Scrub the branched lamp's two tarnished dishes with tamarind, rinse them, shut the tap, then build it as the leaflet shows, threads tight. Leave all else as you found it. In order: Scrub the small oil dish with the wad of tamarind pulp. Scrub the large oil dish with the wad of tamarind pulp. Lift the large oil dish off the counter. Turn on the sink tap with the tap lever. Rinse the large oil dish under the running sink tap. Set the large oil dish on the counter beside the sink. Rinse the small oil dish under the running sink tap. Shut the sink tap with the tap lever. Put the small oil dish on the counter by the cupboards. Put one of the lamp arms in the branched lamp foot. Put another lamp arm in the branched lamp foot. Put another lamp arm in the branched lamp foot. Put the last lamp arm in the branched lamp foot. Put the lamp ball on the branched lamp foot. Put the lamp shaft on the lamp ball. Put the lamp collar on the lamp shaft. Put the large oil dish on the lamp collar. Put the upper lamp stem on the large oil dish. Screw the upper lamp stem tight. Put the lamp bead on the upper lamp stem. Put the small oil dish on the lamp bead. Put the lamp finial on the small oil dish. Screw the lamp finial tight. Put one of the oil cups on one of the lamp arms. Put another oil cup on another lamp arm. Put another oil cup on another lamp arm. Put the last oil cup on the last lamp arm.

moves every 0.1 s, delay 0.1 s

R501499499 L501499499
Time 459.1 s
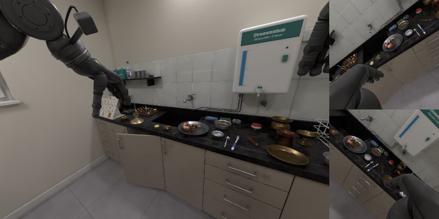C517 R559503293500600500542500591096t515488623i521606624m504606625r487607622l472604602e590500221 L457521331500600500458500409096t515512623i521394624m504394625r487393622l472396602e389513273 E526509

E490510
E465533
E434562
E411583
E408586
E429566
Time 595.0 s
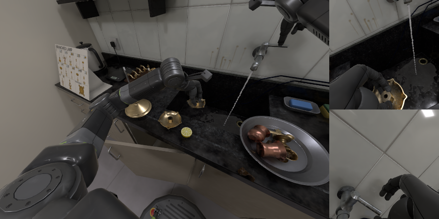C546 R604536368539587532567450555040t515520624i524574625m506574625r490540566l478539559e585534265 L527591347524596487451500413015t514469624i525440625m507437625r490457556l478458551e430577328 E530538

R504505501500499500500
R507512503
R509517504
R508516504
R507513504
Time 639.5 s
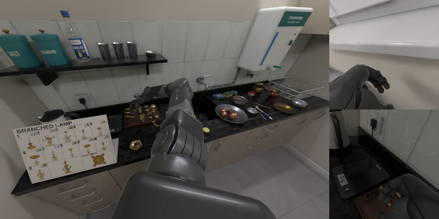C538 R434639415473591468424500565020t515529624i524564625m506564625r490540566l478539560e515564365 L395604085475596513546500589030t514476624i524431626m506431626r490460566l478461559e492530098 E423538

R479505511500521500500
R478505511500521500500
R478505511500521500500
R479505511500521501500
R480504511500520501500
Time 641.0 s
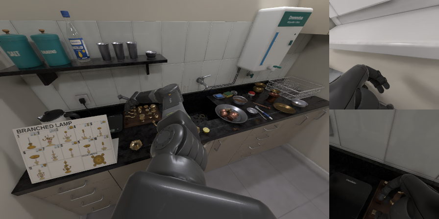C538 R418644424460591487469500595020t515529624i524564625m506564625r490540566l478539560e504571365 L395604085475596513547500589030t514476624i524431626m506431626r490460566l478461559e492530099 E423538

R499522499e490507499
R499522499
R499519500
R499516499
hold
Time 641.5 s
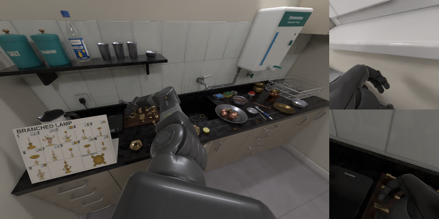C538 R418654423459590487471500596020t515529624i524564625m506564625r490540566l478539560e500575364 L395604085475596513547500589030t514476624i524431626m506431626r490460566l478461559e492530099 E423538

hold
R499500500
Rt500504500i500496500m500495500
hold
Rt500504500i500495500m500495500
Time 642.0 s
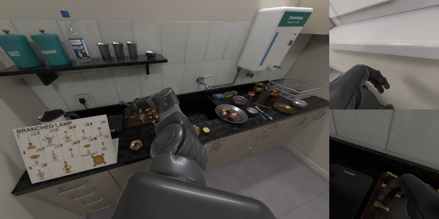C538 R418655423459590487471500596014t515532624i524561625m506561625r490540566l478539560e500576364 L395604085475596513547500589030t514476624i524431626m506431626r490460566l478461559e492530099 E423538

Rt500504500i500495500m500495500
Ri500495500m500495500
Rt500503500i500495500m500499500
Rt500500499i500499500m500499499
Rt501509497i499496498m500495497r500500499l500500499
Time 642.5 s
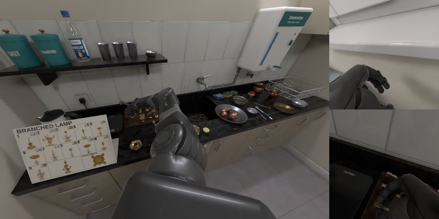C538 R418655423459590487471500596008t515535624i524557626m506558626r490540566l478539560e500576364 L395604085475596513547500589030t514476624i524431626m506431626r490460566l478461559e492530099 E423538

Rt502518493i498491496m499490495r500500497l501500497
Rt503524490i497488495m499487494
Rr500500497l501501497
Ri497488495r500500497l501501497
Rt502522491
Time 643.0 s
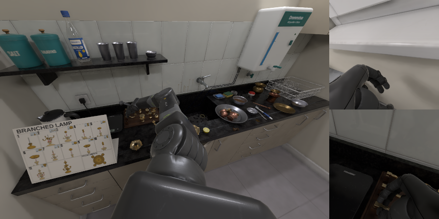C538 R418655423459591487471500596004t515537623i523556625m507556625r490540562l479540556e500576364 L395604085475596513547500589030t514476624i524431626m506431626r490460566l478461559e492530098 E423538

Rr500500497l500500498
Rr500500497l500500498
hold
Rr500501497l500501498
R500499500
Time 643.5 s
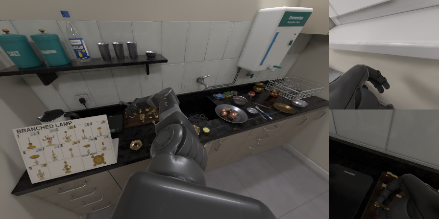C538 R418655423459590487471500596004t515537623i523556625m507556625r490540558l479540553e500576364 L395604085475596513547500589030t514476624i524431626m506431626r490460566l478461559e492530098 E423538

hold
hold
R500493499500501498500r500501499l500501499
R499486499501501496500
R499477500501500496500
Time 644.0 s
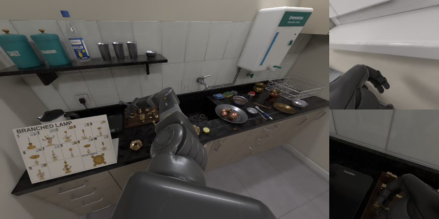C538 R418653423462592488471501596004t515537623i523556625m507556625r490542556l478542551e500574364 L395604085475596513547500589030t514476624i524431626m506431626r490460566l478461559e492530098 E423538

R501472499501499497500r499502499
R511470495501497498500
R522471490501494499500
R538476486500490499500
R548482482500487499500
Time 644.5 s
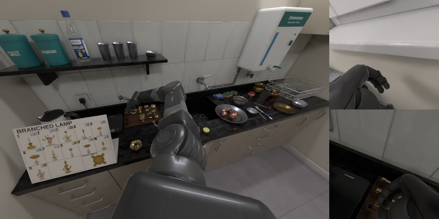C538 R426640420465593487465500593004t515537623i523556625m507556625r490543556l478542551e512564365 L395604085475596513547500589030t514476624i524431626m506431626r490460566l478461559e492530099 E423538

R555486480500485499500
R556487479500485499500
R555486479500485499500
R555486479500485499500
R555486479500485499500e551493478
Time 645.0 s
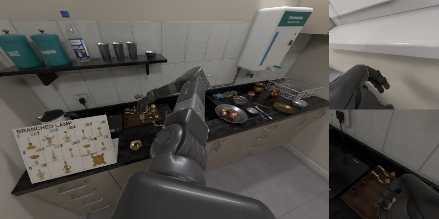C538 R453634411471594480443500582004t515537623i523556625m507556625r490543556l478542551e533548360 L395604085475596513547500589030t514476624i524431626m506431626r490460566l478461559e492530099 E423538

R555486479500485499500
R555487479500485499500
R555487479500485499500
R555487479500484499500
R555486478500484499500
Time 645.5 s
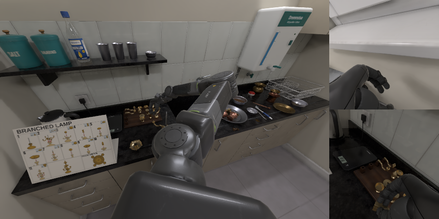C538 R480628401478594475425500566004t515537623i523556625m507556625r490543556l478542551e557551346 L395604085475596513547500589030t514476624i524431626m506431626r490460566l478461559e491530098 E423538

R555486479500485499500
R553488479500485500500
R542497478500487500500
R528508477500490500500
R511516480
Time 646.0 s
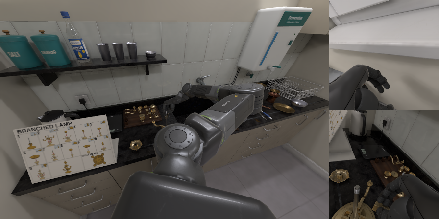C538 R502626390484594471412500548004t515537623i523556625m507556625r490543556l478542551e570555333 L394604085475596513546500589030t514476624i524431626m506431626r490460566l478461559e491530099 E423538

R500519484
R495513491
R497505497500500499500m498487493
hold
hold
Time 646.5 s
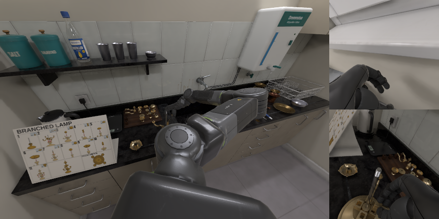C538 R503631386485595471411501546004t515537623i523556625m505556625r490543556l478542551e571557331 L394605085475596513547500589030t514476624i524431626m506431626r490460566l478461559e491530099 E423538

hold
R499501500
R499504501
R499505501e500501500
R498505501500501501500e500502500
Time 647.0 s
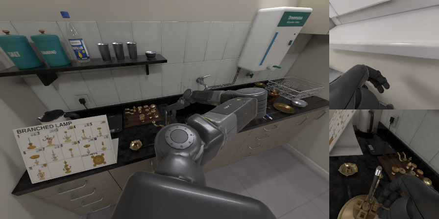C538 R503632386485594471411501546004t515537623i523556625m505556625r490543556l478542551e571558332 L394605085475596513547500589030t514476624i524431626m506431626r490460566l478461559e491530099 E423538

R498504500e500501500
R499503500
R500502500
hold
R499501500
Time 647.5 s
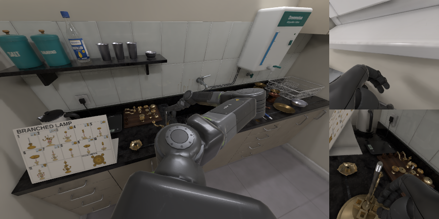C538 R503634386484594471412500547004t515537623i523556625m505556625r490543556l478542551e570558332 L394604085475596513547500589030t514476624i524431626m506431626r490460566l478461559e491530099 E423538

R498501501
R499502500
R499502500
R499503500
R499503500
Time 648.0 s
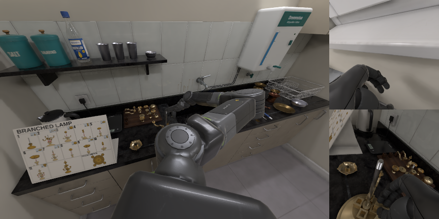C538 R503635386484594471412500547004t515537623i523556625m505556625r490543556l478542551e570559332 L394604085475596513547500589030t514476624i524431626m506431626r490460566l478461559e491530099 E423538

R499504500t502521492m500488494
R499505501
R499506501
R499505500
R500505500
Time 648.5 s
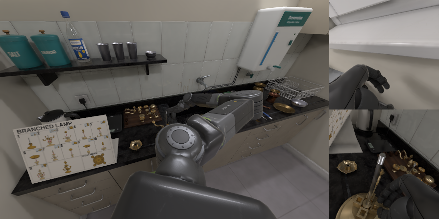C538 R503638386484594471412500547004t514537624i523556625m505556625r490543556l478542551e570560333 L394604085475596513547500589030t514476624i524431626m506431626r490460566l478461559e491530099 E423538

R500505500
hold
hold
hold
Rt501516494i499492497m500491495
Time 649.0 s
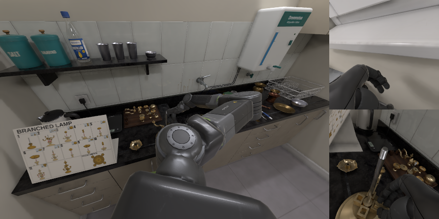C538 R503639386484594471412500547004t514537624i523556625m505556625r490543556l478542551e570561333 L394604085475596513547500589030t514476624i524431626m506431626r490460566l478461559e491530099 E423538

Rt500506498i500497499m500497498
Rt500499500i500501500m500501500
Rt500499500m500501500
Rt500498500i499502500m500501500
Rt500498500i500502500m500502500
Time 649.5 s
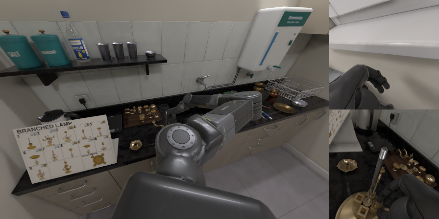C538 R503639386484594471412500547009t514535624i523558625m505558626r490543556l478542551e570561333 L394604085475596513547500589030t514476624i524431626m506431626r490460566l478461559e491530099 E423538

Rt500495500i500505500m500506500r500499501l500499501
Ri500505500r500499502
Rt501497500i500504500r500498506l501498505
Rm501501499r500499504l501499504
Rr500499506l501498504
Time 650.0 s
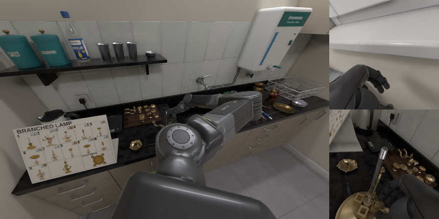C538 R503639386484594471412500547019t515530624i523564625m506564625r490541560l478540555e570561333 L394604085475596513546500589030t514476624i524431626m506431626r490460566l478461559e491530099 E423538

Rm501500500r500499505l500499504
Rl500500504
Rr500500502
Rr500500501
hold
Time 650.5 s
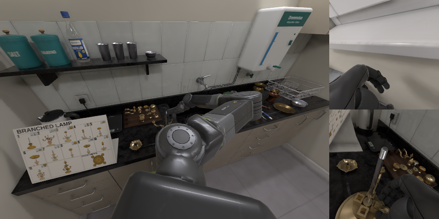C538 R503639386484594471412500547019t515530624i523564625m507564625r490540566l478539559e570561333 L394604085475596513547500589030t514476624i524431626m506431626r490460566l478461559e491530099 E423538

R499494501 L498499507500502500500t501495500i500505500m500505500
R499482501 L496497520499506499500
R501471506 L493494536499510498500t501499500i500502500m500501500
R506464515 L491492549499514498500t501494499i499504499m500504499r500500499l501500499
R509464527 L490492557499516498500t500499500i500501500m500501500r500499500l501500500
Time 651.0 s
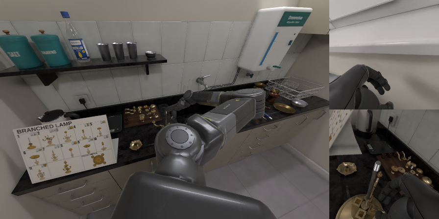C538 R504630389484594471412500547019t515530624i523564625m507564625r490540566l478539559e570557333 L393603097479597514556500583021t515472624i524435625m506435626r490460566l479461559e490530099 E423538

R510467537 L490491560498517498500m500501500
R510471544 L490491560498517497500i500499500r500500501
R509474545 L489491559498518497500
R507477540 L488491558498518498500
R505481530 L487490558498518498500
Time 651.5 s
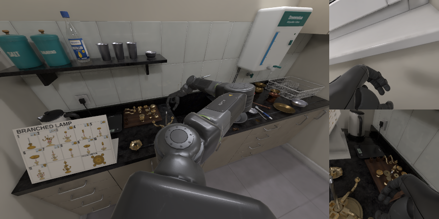C538 R509616408484594471412500547019t515530624i523564625m507564625r490540566l478539559e562556342 L388598125487598516578501563019t515471624i524436625m506436626r490460566l479461559e481535096 E423538

R504488518 L486489557498518498500
R502494508 L484489557498518498500
L483488556498518499500
L481487556498518499500
L480486554498519499500
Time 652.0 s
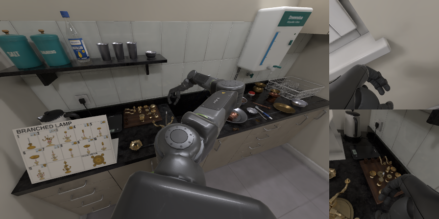C538 R510613413484594471412500547019t515530624i523564625m507564625r490540566l478539559e559557345 L381593153494599514593500537019t515471624i524436625m506436626r490460566l479461559e458557096 E423538

L479485555497519499500e433556532
L478484555497519500500
R499499500 L479483555497519500500
L481482555497520500500
L482481554497520500500
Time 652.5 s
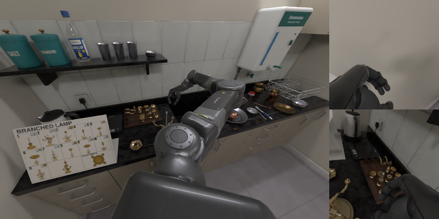C538 R511613413484594471412500547019t515530624i523564625m507564625r490540566l478539559e559556345 L372585179499599510600500505019t515471624i524436625m506436626r490460566l479461559e428575114 E423538

L482480554497520500500
L483479553497519500500
L484478554497520501500
L485477553497520501500
L485477553497520501500
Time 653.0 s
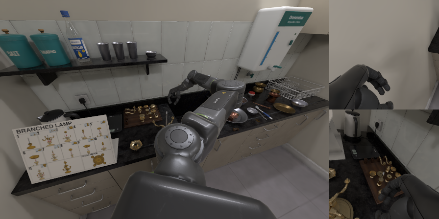C538 R511613412484594471412500547019t515530624i523564625m507564625r490540566l478539559e560556344 L364574206501600504596500471019t515471624i524436625m506436626r490460566l479461559e409572137 E423538

L486476552497520501500
L488479545498518502500
L490483536499514502500
L494490521499509501500
L497495509
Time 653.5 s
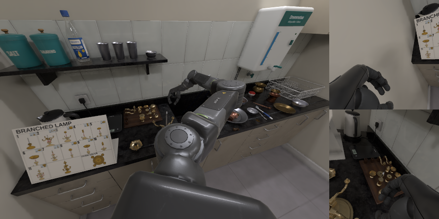C538 R511613412484594471412500547019t515530624i523564625m507564625r490540566l478539559e560556344 L359565225501600499585499447020t515471624i524436625m506436626r490460566l479461559e402565154 E423538

hold
hold
hold
hold
L499500499
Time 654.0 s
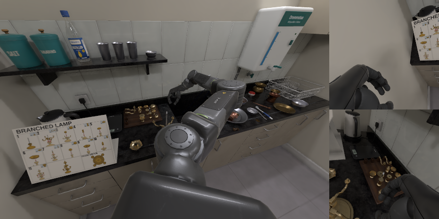C538 R511613412484594471412500547019t515530624i523564625m507564625r490540566l478539559e560556344 L359565226500600500584500446020t515471624i524436625m506436626r490460566l479461559e401564155 E423538

L498501498
L497501497
L497501497
hold
hold
